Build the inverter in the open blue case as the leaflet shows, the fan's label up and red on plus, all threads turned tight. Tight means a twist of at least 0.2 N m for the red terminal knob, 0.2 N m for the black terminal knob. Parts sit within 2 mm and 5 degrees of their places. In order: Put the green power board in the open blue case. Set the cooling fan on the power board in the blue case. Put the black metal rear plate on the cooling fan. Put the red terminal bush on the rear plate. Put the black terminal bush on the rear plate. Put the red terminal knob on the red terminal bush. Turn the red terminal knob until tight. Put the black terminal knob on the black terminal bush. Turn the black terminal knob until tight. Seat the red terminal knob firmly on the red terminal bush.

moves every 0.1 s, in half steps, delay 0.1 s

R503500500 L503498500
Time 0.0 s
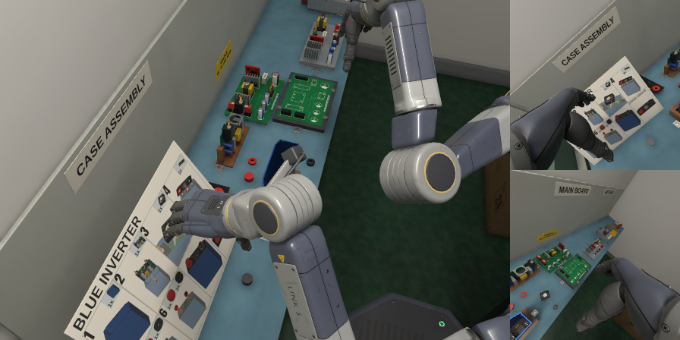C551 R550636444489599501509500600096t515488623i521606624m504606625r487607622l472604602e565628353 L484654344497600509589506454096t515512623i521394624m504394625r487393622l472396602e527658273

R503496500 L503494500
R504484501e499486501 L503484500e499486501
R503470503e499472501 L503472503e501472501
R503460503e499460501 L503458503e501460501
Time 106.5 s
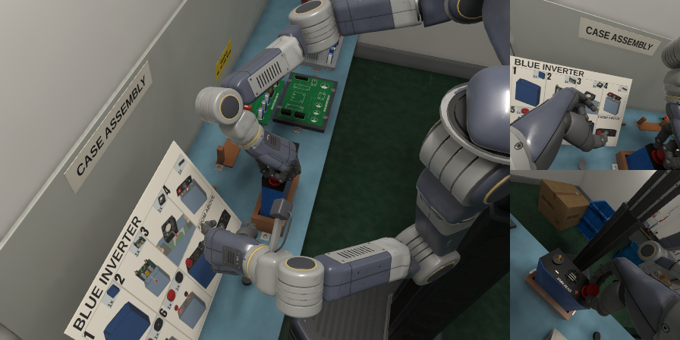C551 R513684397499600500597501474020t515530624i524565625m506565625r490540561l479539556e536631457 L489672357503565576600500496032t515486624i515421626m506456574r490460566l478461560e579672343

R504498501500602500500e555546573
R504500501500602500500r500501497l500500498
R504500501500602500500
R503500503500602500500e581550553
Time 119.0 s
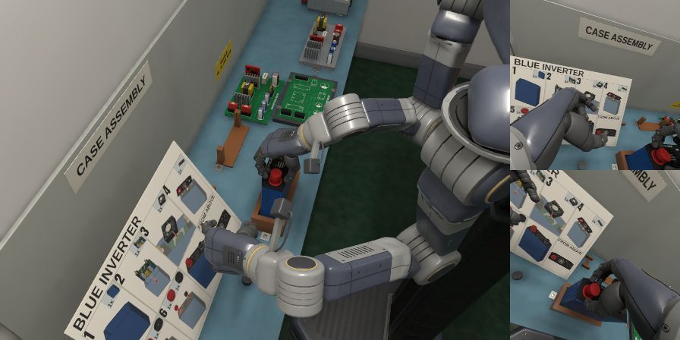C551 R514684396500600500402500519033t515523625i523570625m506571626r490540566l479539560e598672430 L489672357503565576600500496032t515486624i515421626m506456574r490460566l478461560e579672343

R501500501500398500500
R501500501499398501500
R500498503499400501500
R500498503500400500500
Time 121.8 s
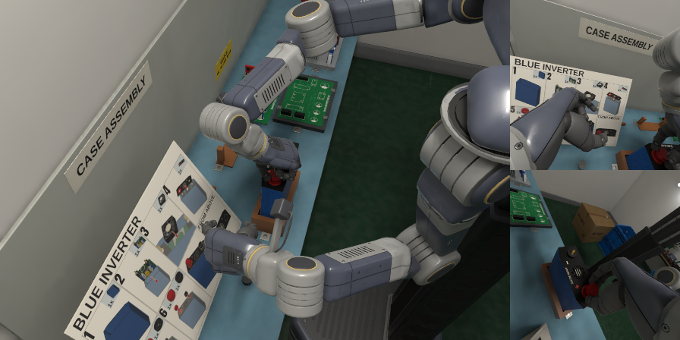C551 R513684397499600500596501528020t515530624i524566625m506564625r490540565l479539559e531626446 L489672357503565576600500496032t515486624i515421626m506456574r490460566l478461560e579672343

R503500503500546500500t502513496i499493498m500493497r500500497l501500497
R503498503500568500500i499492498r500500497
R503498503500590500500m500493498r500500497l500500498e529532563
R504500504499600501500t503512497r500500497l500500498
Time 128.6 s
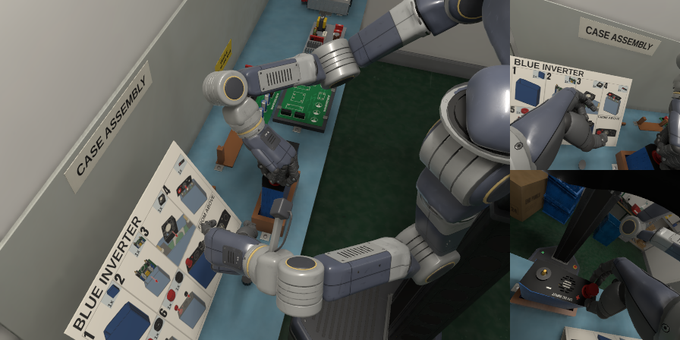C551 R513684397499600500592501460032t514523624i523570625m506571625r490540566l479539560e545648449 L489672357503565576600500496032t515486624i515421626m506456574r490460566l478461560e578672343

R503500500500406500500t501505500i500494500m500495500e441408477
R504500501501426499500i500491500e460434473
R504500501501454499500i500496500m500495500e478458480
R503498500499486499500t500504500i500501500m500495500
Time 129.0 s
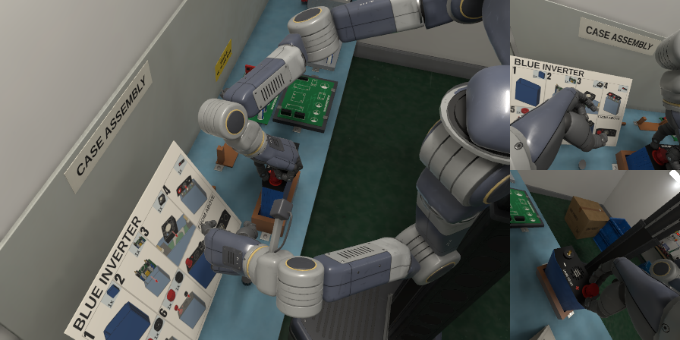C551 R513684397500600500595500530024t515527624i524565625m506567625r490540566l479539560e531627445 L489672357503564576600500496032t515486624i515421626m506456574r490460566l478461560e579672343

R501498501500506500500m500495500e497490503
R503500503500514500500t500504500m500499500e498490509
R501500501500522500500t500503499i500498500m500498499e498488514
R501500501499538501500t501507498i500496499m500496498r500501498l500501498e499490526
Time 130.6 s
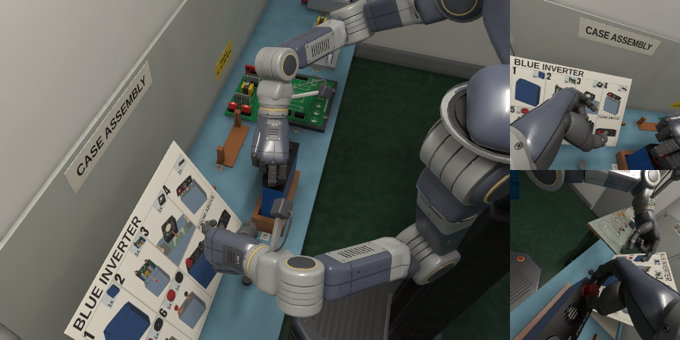C551 R514684397500600500473500404018t515531624i524565625m506564625r490541557l478541552e567649482 L489672357503565576600500496032t515486624i515421626m506456574r490460566l478461560e579672343

R504500498500596500500t501507498i499496499m500496499r500501500
R501500499499576501500t500501500i499500500m500499500r501499500l500499500
R501500499500554500500t500499500i500502500m500502500
R503500500501532499500t501498500i500503500m500503500
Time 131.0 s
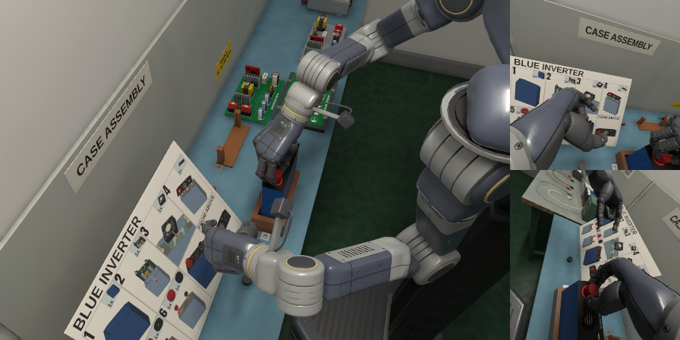C551 R514684397499600499421499439020t514529624i523565625m506564626r491541557l478541551e576659474 L489672357503565576600500496032t515486624i515421626m506456574r490460566l478461560e578672343

R503502500501516499500t501497500i500504500m500504500
Rt501495500i500505500m500506500r500500502l501500501
R503500500m500504500r499501504l500500503
Ri500502500r499500505l500499503
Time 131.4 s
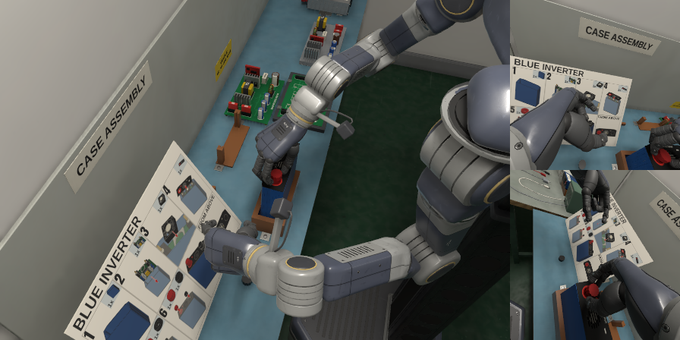C551 R514684397500600499414500448030t515525624i523570625m506570626r491541558l478541552e577660472 L489672357503565576600500496032t515486624i515421626m506456574r490460566l478461560e578672343

Rl500498506
R503500500501492501500t500499500l501499504
R503500500501474501500r500500502l501499504
R501500501500454500500r500500502
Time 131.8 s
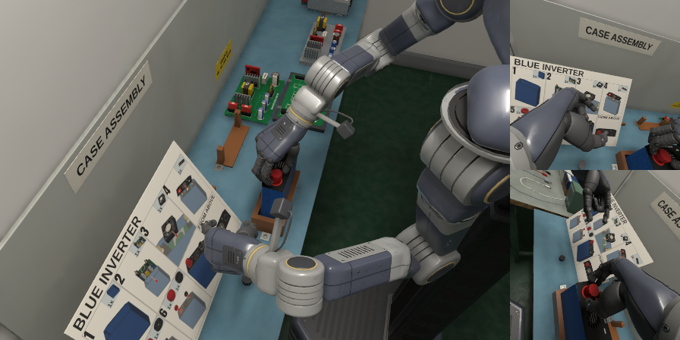C551 R514684397499600500417500444032t515523624i523571625m506571626r490541562l479539558e576659474 L489672357503565576600500496032t515486624i515421626m506456574r490460566l478461560e578672343

R500500503500434500500r500500502
R500500503500420500500r500500502
R501500501500414500500r500500502
R501498499499422499500
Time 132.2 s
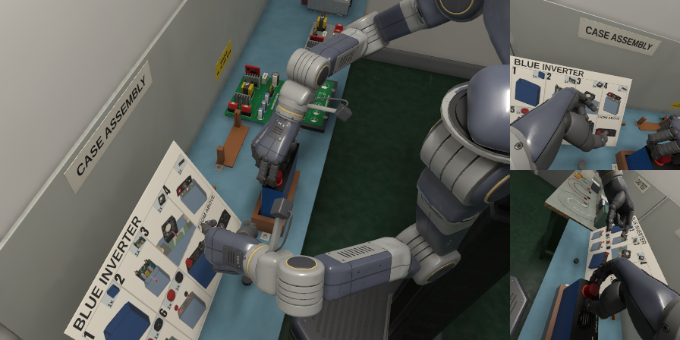C551 R514685397500600501456501410033t515523624i523571625m506571626r490540565l479539559e567648482 L489672357503565576600500496032t515486624i515421626m506456574r490460566l478461560e579672343

R503496497497440500500
R503498497499460501500
R503500500500482500500
hold
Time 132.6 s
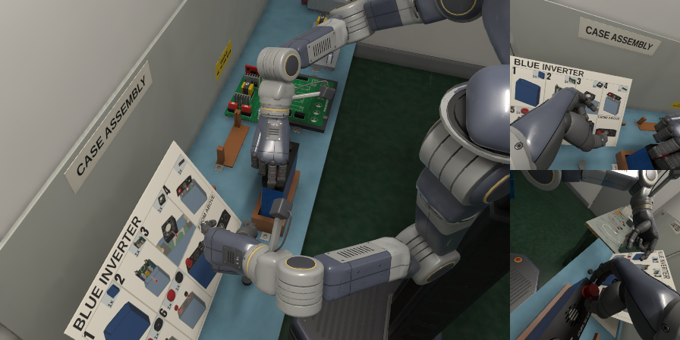C551 R514684397499600500494500400033t515523624i523571625m506571626r490540566l479539559e561644482 L489672357503565576600500496032t515486624i515421626m506456574r490460566l478461560e579672343

hold
Rt500505500i500495500m500494500
hold
Ri500495500m500494499
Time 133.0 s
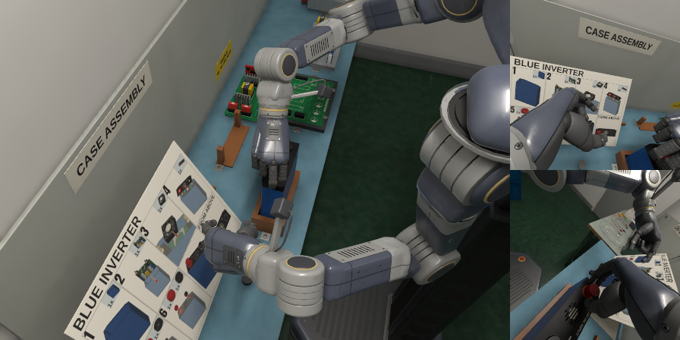C551 R514684397500600500494500400028t515525624i523569625m506568626r490540566l479539559e561644482 L489672357503565576600500496032t515486624i515421626m506456574r490460566l478461560e579672343

Rt500504500i500495500m500494499
Rt500504500i500495500m500499499
Rt500501500i501500500
Rt501510497i499496498m500495498r500500499
Rt502521493i498490497m499489496r500500497l500500498
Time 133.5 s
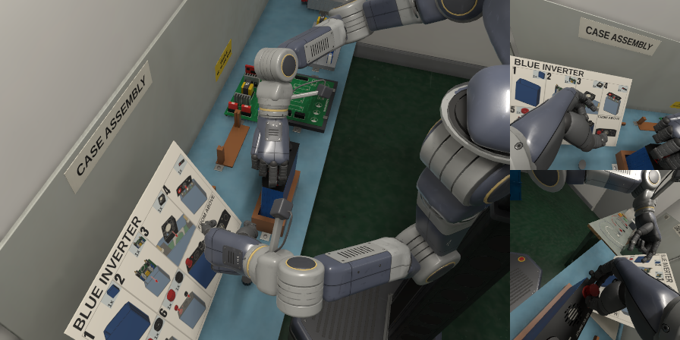C551 R514684397500600500494500400021t515529624i524565625m506565625r490540566l479539559e561644482 L489672357503565576600500496032t515486624i515421626m506456574r490460566l478461560e579672343

Rt502521493i498489497m499488496l501500497
Ri498488497r500500497
R503498500500510500500t502521493m500488496r500500497l501501497e503496505
R503498500500528500500
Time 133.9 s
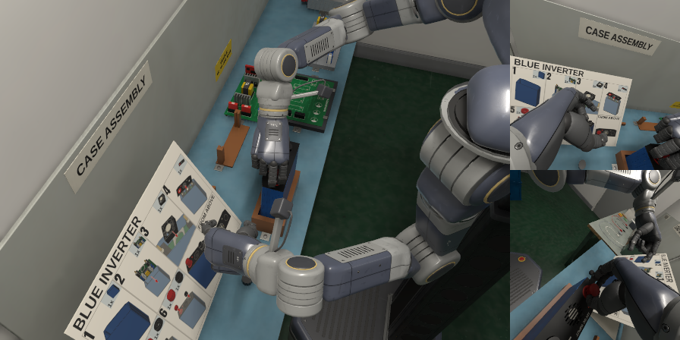C551 R514685397500600500493500400018t515530624i523563625m505563625r490540562l479539557e561644482 L489672357503565576600500496032t515486624i515421626m506456574r490460566l478461560e579672343

R503500500500552500500t503524491i499488496m500488495r500500497l500500498
R504500501500578500500r500500497l500500498
R504500501500592500500t503525491l500500498
R504500498500598500500t504527489i497486495m500486493r500501497l500501498
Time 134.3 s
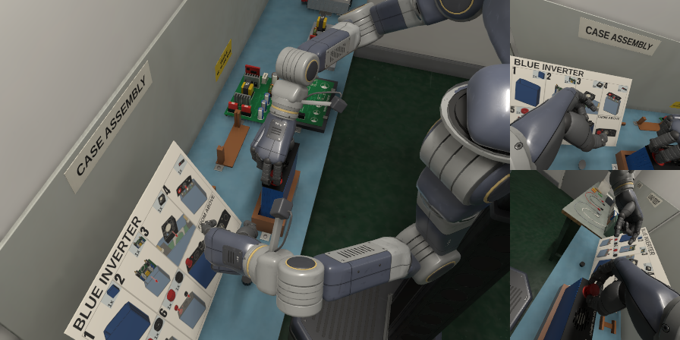C551 R514685397500600500443500418017t514531624i525563625m506563625r490540559l479539553e571651482 L489672357503565576600500496032t515486624i515421626m506456574r490460566l478461560e579672343

R503500497500598500500t505529488m500485493
R503498497500598500500l500501499
R504498498500590500500r500501499l500501499
R504498498501572501500t508529488
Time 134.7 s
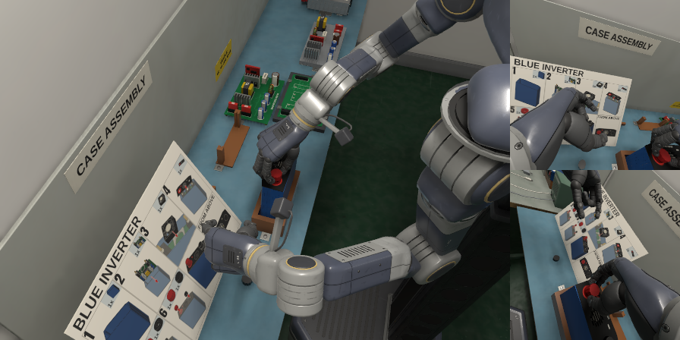C551 R514684397500600499403499475017t511531624i524562625m507564625r490541557l478541552e577663467 L489672357503565576600500496032t515486624i515421626m506456574r490460566l478461560e579672343

R503500500503548500500
R501500501501522499500t510528488r499501499l500501499
R503498503
hold
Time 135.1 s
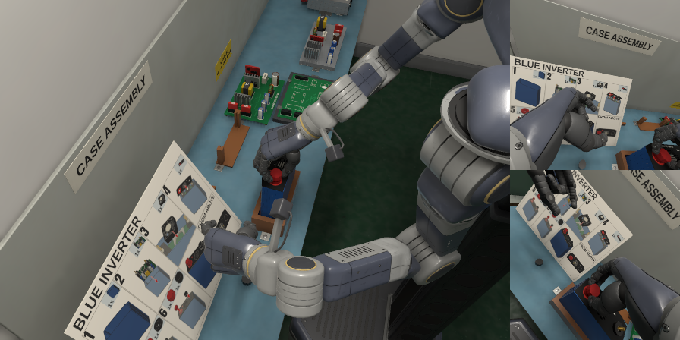C551 R514684397500600500400500497017t511531623i524562625m507564625r490542556l478542551e576665461 L489672357503565576600500496032t515486624i515421626m506456574r490460566l478461560e579672343

Rt511528488m499483492r500501500
hold
R503500500500512500500e490498496
R503498500500534500500t512529488
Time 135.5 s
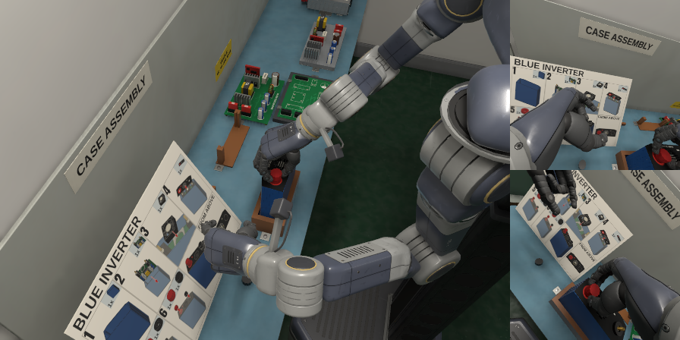C551 R514685397500600500400500500017t512531623i524562625m507564625r490543556l478542550e575665461 L489672357503565576600500496032t515486624i515421626m506456574r490460566l478461560e579672343

R503498500500538500500
R504498498500522500500
hold
hold
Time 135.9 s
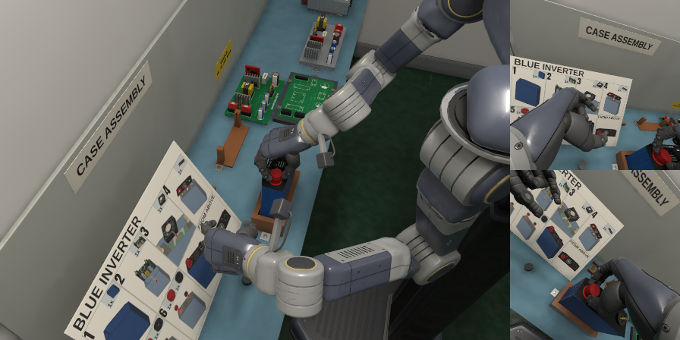C551 R514684397500600500401500517017t513531624i524562625m507564625r490543556l478542550e573665457 L489672357503565576600500496032t515486624i515421626m506456574r490460566l478461560e579672343

hold
R503498500500524500500
R503498500500544500500
R503498500500534500500t511529488i497486495
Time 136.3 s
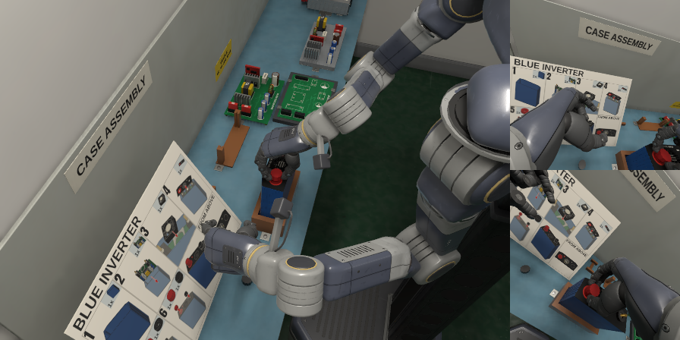C551 R514684397500600500405500532017t513531624i524562625m507564625r490543556l478542550e570665454 L489672357503565576600500496032t515486624i515421626m506456574r490460566l478461560e579672343

hold
hold
hold
R503498500500524500500
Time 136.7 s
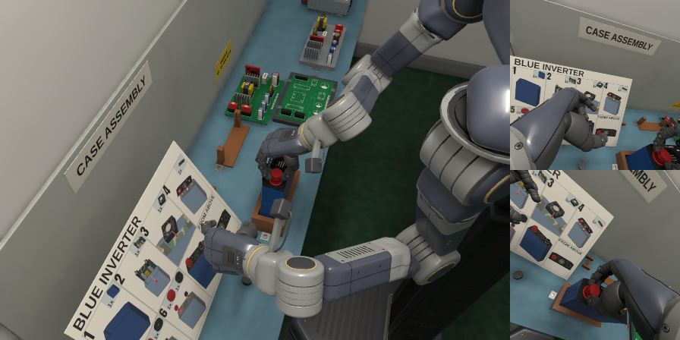C551 R514684397500600500407500537017t514531624i524561625m507564625r490543556l478542550e569664452 L489672357503565576600500496032t515486624i515421626m506456574r490460566l478461560e579672343

R503498500500544500500t512529488i497487495m498482492
R503498500500534500500
hold
R504498501
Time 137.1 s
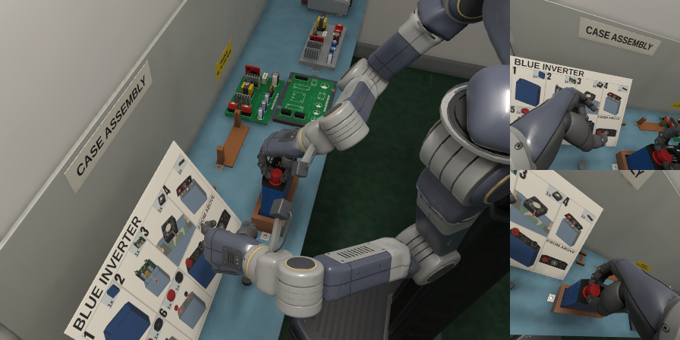C551 R514684396500600500417500556017t514531624i524561625m507564626r490543556l478542550e566664448 L489672357503565576600500496032t515486624i515421626m506456574r490460566l478461560e579672343

hold
R504498501500504500500t513529487
R504498501500512500500
R503498500500518500500e503504476
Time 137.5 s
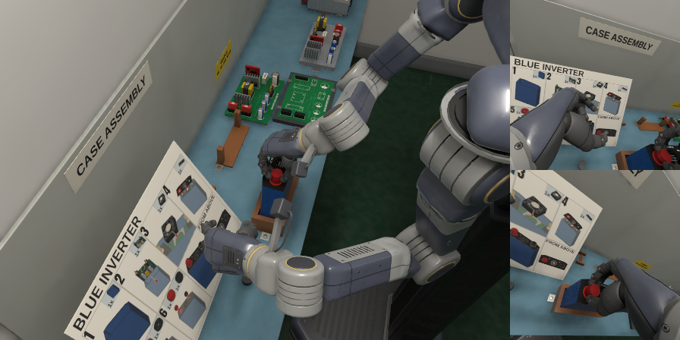C551 R514684396499600500418500557017t514531624i524561625m507564626r490543556l478542550e566664448 L489672357503565576600500496032t515486624i515421626m506456574r490460566l478461560e579672343

R501496499500522500500e527518452
R503498500500522500500e545524441
R506502502500514500500t500523491i498490497m499480491
Rt491511496i499492497m499487494
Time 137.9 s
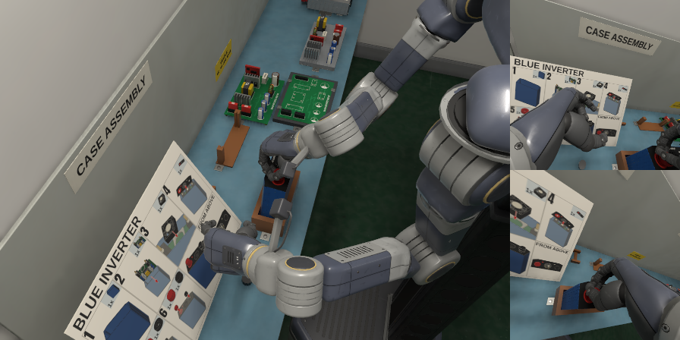C551 R513684397499600500427500569000t528549617i522556623m507558624r490543556l478542550e571667438 L489672357503565576600500496032t515486624i515421626m506456574r490460566l478461560e579672343

Ri499490497e505504494
Rt491511495i499489496m498487494
hold
R511498499t493510496l500500501
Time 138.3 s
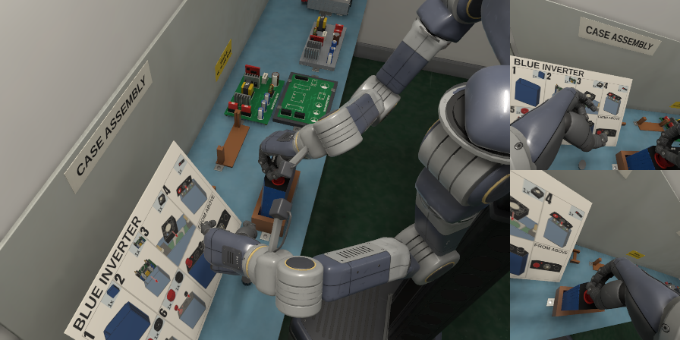C551 R513684397499600500428500569000t527550618i522556624m505558624r490543556l478542550e572667437 L489672357503565576600499496032t515486624i515421626m506456574r490460566l478461560e579672343

R510490498t492503499i500493497m501491496r500499502l501499502e512504484
R508482500t490491504i501500500m501498499r500498507l500499504e522506469
R510474498t491483506i502505501m501503500r500499506l501498507e523506465
R511476499t491480506i501507501m500506500r500499504l501498506e519504469
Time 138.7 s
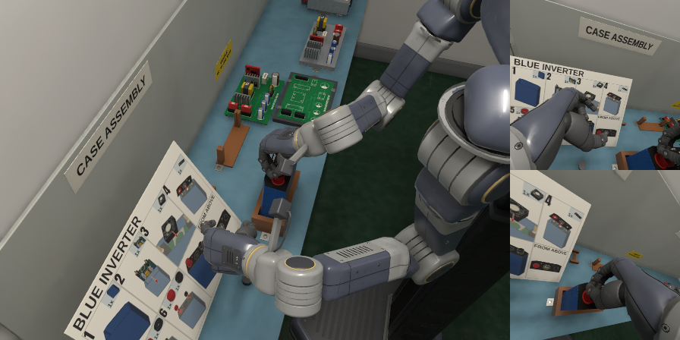C551 R513681396499600499428500569000t525546620i523558625m506560625r490541561l478541555e575668432 L489672357503565576600500496032t515486624i515421626m506456574r490460566l478461560e579672343

R509488502t489474504i501512501m500513500r500500502e513502482
Rt495485501i500510500r500500502l500499502
Rt497493500i500507500m500506500r500500502
Rr500500502l500500501
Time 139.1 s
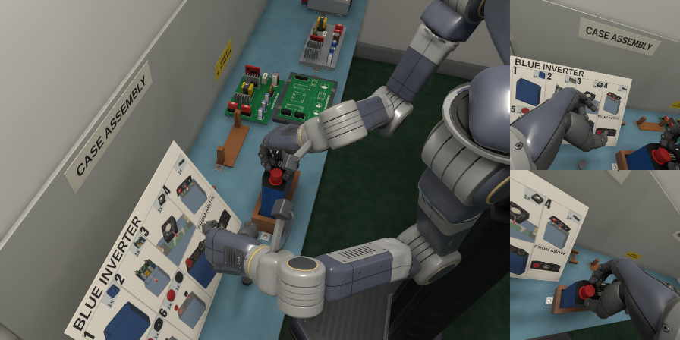C551 R514680397500600500427500569033t515523624i524570625m506572625r490541564l478539559e577669430 L489672357503565576600500496032t515486624i515421626m506456574r490460566l478461560e579672343

hold
R503500500r500499501
R503508500r500499501
R503518500
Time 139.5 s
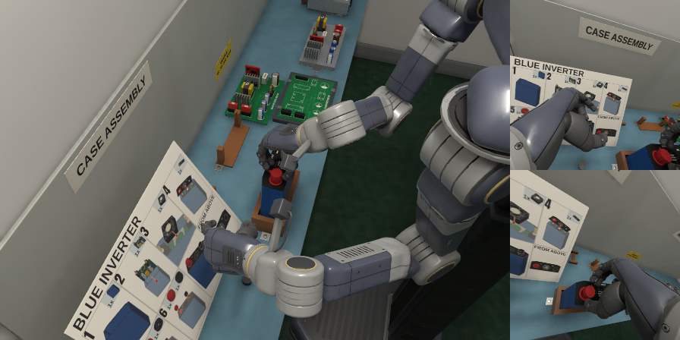C551 R514680396499600500427500569033t515523624i524571625m506571625r490540566l478539559e577669430 L489672357503565576600500496032t515486624i515421626m506456574r490460566l478461560e579672343

R504522501
R503520503
R501512501
hold
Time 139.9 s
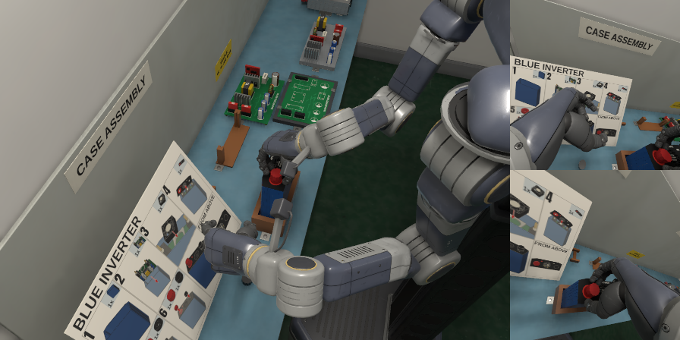C551 R514685397500600500427500569033t515523624i524571625m506571625r490540566l478539559e579669431 L489672357503565576600500496032t515486624i515421626m506456574r490460566l478461560e578672343

hold
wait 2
R503498503500496500500
R503498503500480500500
R503498503500460500500
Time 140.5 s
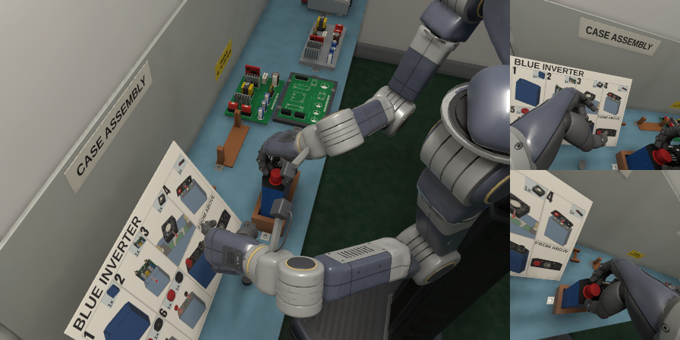C551 R514684397500600500425500566033t515523624i524571625m506571625r490540566l478539559e581670432 L489672357503565576600500496032t515486624i515421626m506456574r490460566l478461560e578672343

R503500503500434500500
R503500503500416500500
R504498504500408500500
R503498503500410503500
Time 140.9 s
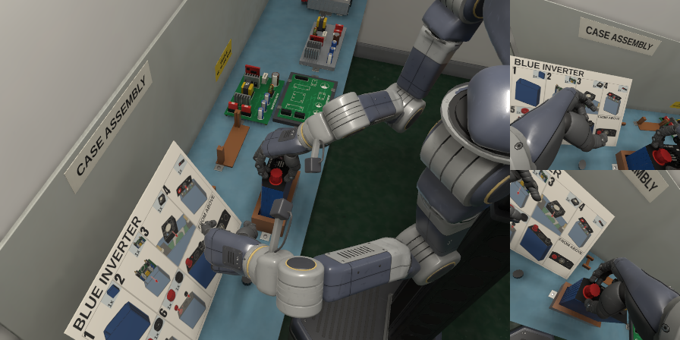C551 R514684397501600500402501520033t515523624i524571625m506571625r490540566l478539559e592672438 L489672357503565576600500496032t515486624i515421626m506456574r490460566l478461560e578672343

R503498503500426503500
R502498504500446503500
R501498501500470500500
R501500501500490500500
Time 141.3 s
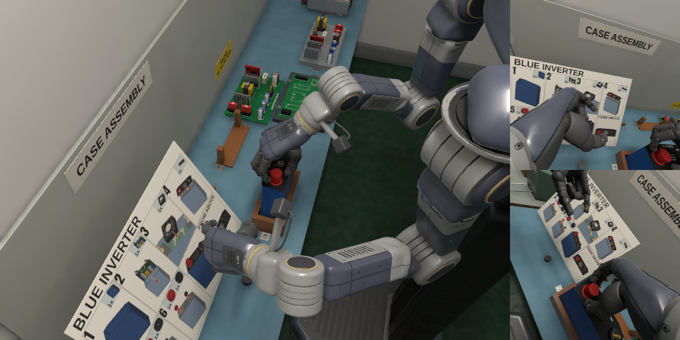C551 R514684397499600500404499471033t515523624i524571625m506571625r490540566l478539559e597673440 L489672357503565576600500496032t515486624i515421626m506456574r490460566l478461560e578672343

hold
Rt500504500i500496500m500496500
R503498500t500505500
Rt500505500i500495500m500495500
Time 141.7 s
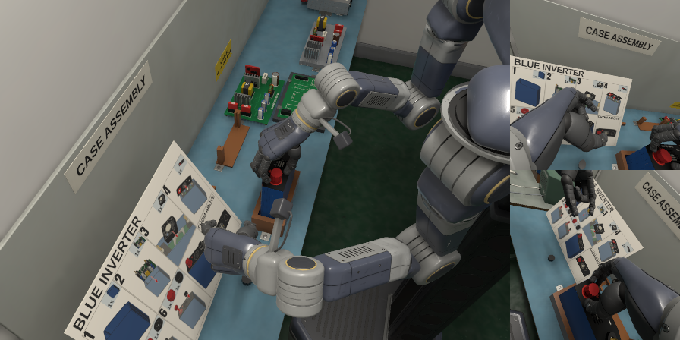C551 R514684397499600500405499469030t515525624i524569625m506569625r490540566l478539559e597673440 L489672357503565576600500496032t515486624i515421626m506456574r490460566l478461560e578672343

Rt500505500i500495500m500495500
Rt500504500m500495500
Rt500504500i500501500m500495500
Rt501506498i499497499m500498499
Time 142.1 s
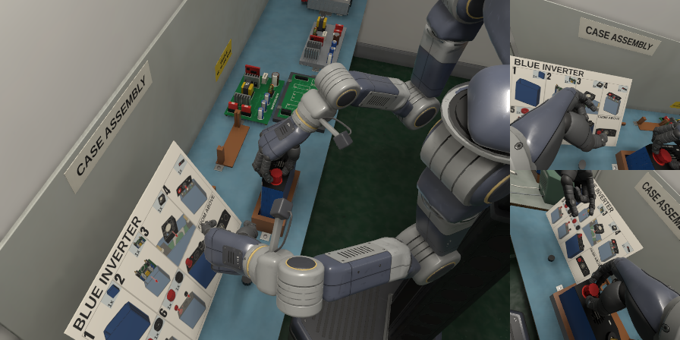C551 R514684397499600500405499469019t515530624i524565625m506564625r490540566l479539559e597673440 L489672357503565576600500496032t515486624i515421626m506456574r490460566l478461560e578672343

Rt502517494i499491497m500493496r500500498l501500498
Rt502522492i499488496m500491495r500500497
Rt502520493l501500497
R501498499500502500500i498488497m500491497r500500497
R501498499500516500500r500500497l501500497
R503498500500530500500i498489497
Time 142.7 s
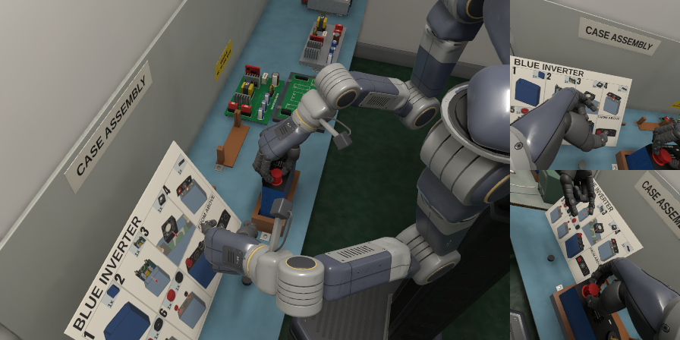C551 R514684397500600500403500474018t514531624i524564625m507563625r490540562l479539556e597673440 L489672357503565576600500496032t515486624i515421626m506456574r490460566l478461560e578672343

R503498500500536500500t504520493r500500497l500500498
R503498500500534500500l500500498
R501498501500522500500
Rt506521492i498489496m499489495r500501498l500501498
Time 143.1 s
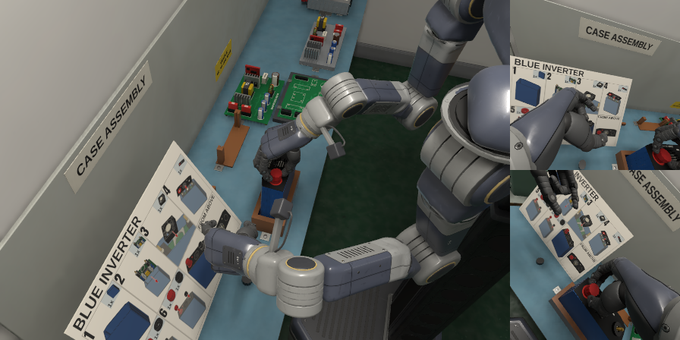C551 R514684397499600500400499496017t512531624i524563625m507564625r490540559l479539553e595673439 L489672357503565576600500496032t515486624i515421626m506456574r490460566l478461560e578672343

Rt508524491i497488496m499487494
Rt508527489i497487495m499486493
R504500501500502500500t509528488i497486495m499485493r500501499l500501499
R504500501500516500500
R503498500500528500500r499501499l500501499
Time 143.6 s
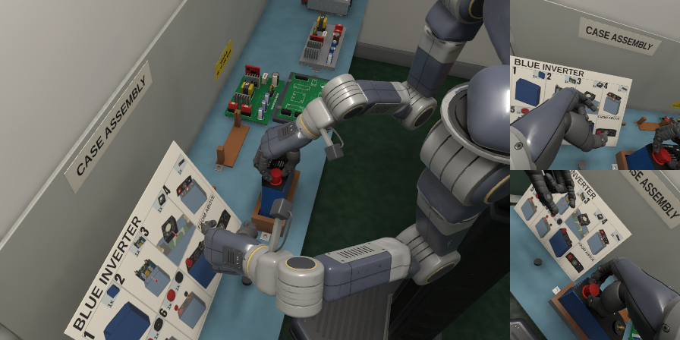C551 R514684397499600500400499501017t512532623i524563625m507564625r490541557l478541551e594673439 L489672357503565576600500496032t515486624i515421626m506456574r490460566l478461560e578672343

R503498500500520500500
R501498501500508500500
R503498503t512528488r500502499l500501500
hold
R503498503500504500500
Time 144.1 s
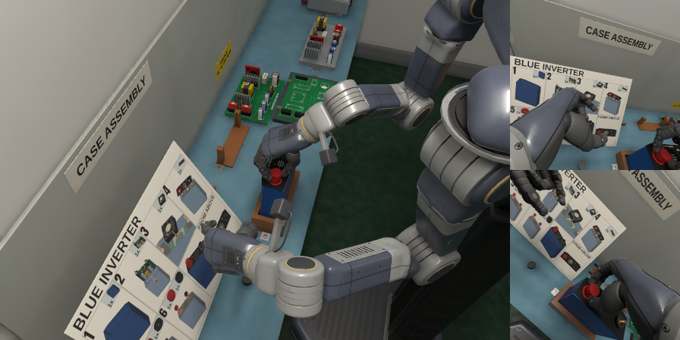C551 R514684397499600500401499510016t511532623i524562625m507564625r490543556l478542551e593672439 L489672357503565576600500496032t515486624i515421626m506456574r490460566l478461560e579672343

R503498503500516500500
R503498500500528500500t513528488
R503498500500522500500
R503498503
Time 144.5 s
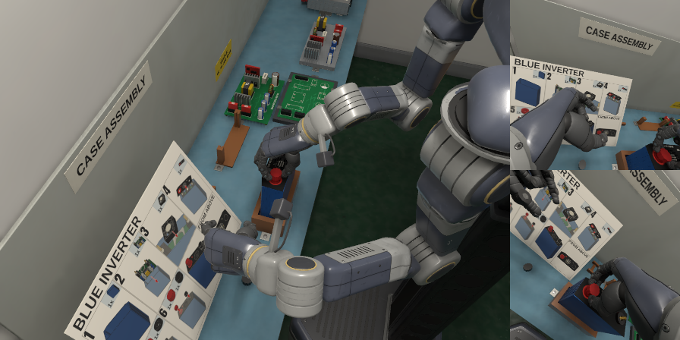C551 R514684397499600500402499520016t511532623i525562625m507565625r490543556l478542551e591672438 L489672357503565576600500496032t515486624i515421626m506456574r490460566l478461560e579672343

Rt515528488m498483492
hold
R503498503500506500500
R503498503500518500500
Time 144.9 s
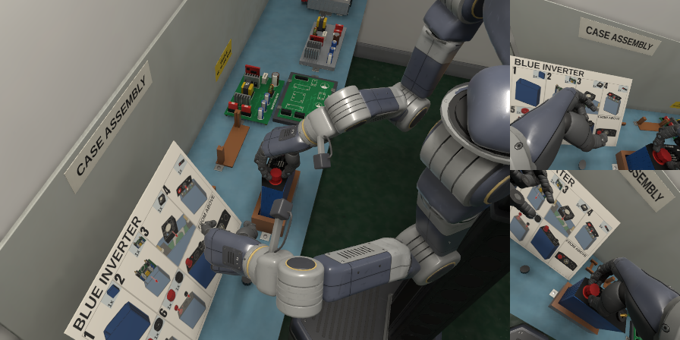C551 R514684397499600500403499524016t511532623i525562625m506565625r490543556l478542551e590672438 L489672357503565576600500496032t515486624i515421626m506456574r490460566l478461560e579672343

R503498503500528500500t516528488m499484493
R503498503500522500500
hold
hold
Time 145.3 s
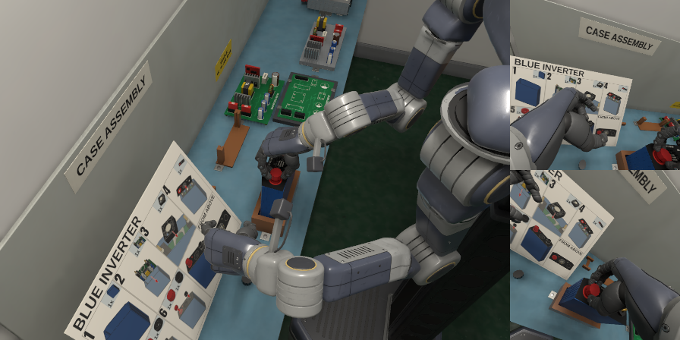C551 R514684397499600500407499536016t512532623i525562625m506565625r490543556l478542551e588672436 L489672357503565576600500496032t515486624i515421626m506456574r490460566l478461560e579672343

R503500503500518500500
R503500503500532500500
R501498501501524499500
R503500503501510499500
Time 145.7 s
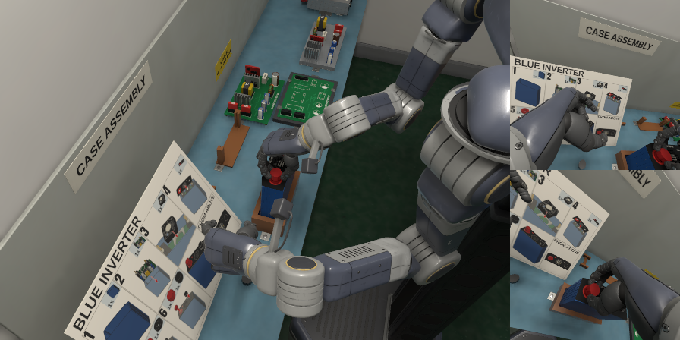C551 R514684397499600500412499548014t520533623i524560624m505565625r490543556l478542551e584671435 L489672357503565576600500496032t515486624i515421626m506456574r490460566l478461560e579672343

Rt499522491i498489496m500482492
Rt491512495m500490496
R508498500t490509497i499493498m500492497
R508490500t489503500i499496499m501495499
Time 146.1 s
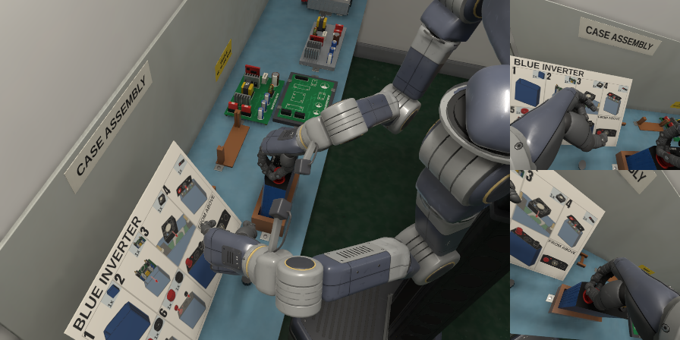C551 R513684397499600500414499550000t528548618i523556623m505558623r490543556l478542551e584671434 L489672357503565576600499496032t515486624i515421626m506456574r490460566l478461560e579672343

R508482500t489499502i500497500m501496500
R507478501t489495503i500498500m501497500
R509476502t493494503i500498500m500497499
Rt492490503i500501500m500501499r500499502l500499501
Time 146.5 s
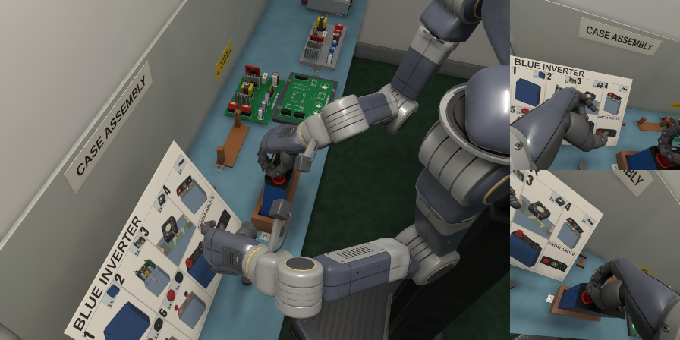C551 R513681397499600500414499551000t525546621i523557624m506558625r490543556l478542551e582670433 L489672357503565576600499496032t515486624i515421626m506456574r490460566l478461560e579672343

R507494501t491484503i501509501m500508501r500499503l501498505
Rt495481502i501513501m500514502r500498508
Rt497485501i500512501r500499505
R500500500i500506500
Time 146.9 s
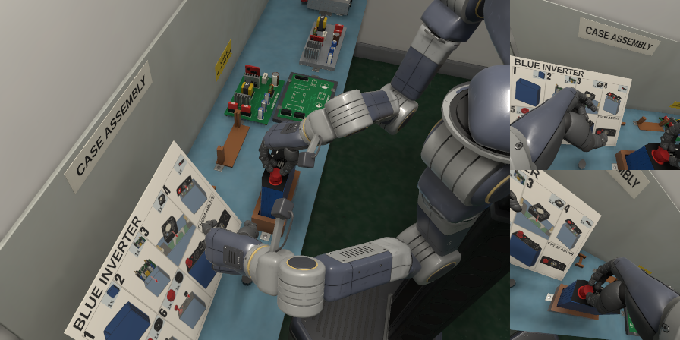C551 R514679397500600500414500550024t516528624i524567625m506567625r490541561l479540555e581670433 L489672357503565576600500496032t515486624i515421626m506456574r490460566l478461560e579672343

Rr500500502l500500502
hold
R501500501r500500502
R501508501r500500502l500500502
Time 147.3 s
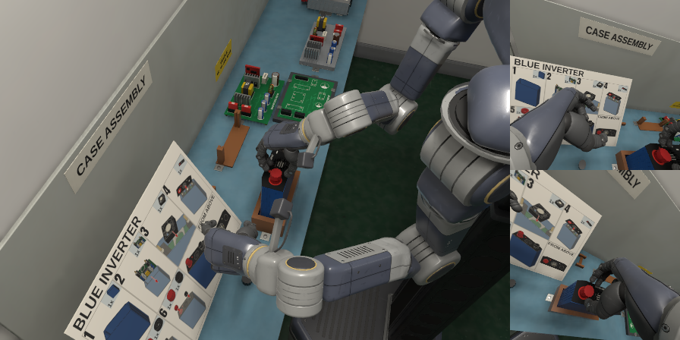C551 R514679397500600500413500550033t515523624i524570625m506570626r490541564l478540558e581670433 L489672357503565576600500496032t515486624i515421626m506456574r490460566l478461560e579672343

R501518501r500499501
R503522500r500499501
R503520500l501499501
R504512501
